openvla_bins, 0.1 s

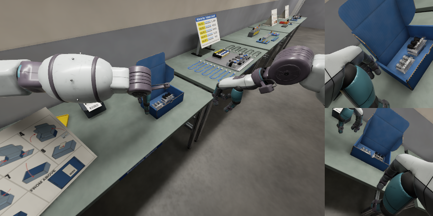R 267 -13 550, 0 72 69, -60 -55 57, 16, tips 21 33 153, 23 83 155, 9 55 93. L -93 -14 647, 0 70 71, 32 67 -67, 69, tips 22 -13 153, 30 -103 155, 5 -102 154. Base. Camera 585, 0 -72 -70

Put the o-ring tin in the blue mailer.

128 128 128 128 128 128 33 128 128 128 128 128 128 128 128 128 112 127 125 128 137 138 150 128 128 128 128 128 128 128 128 128 128 128 128
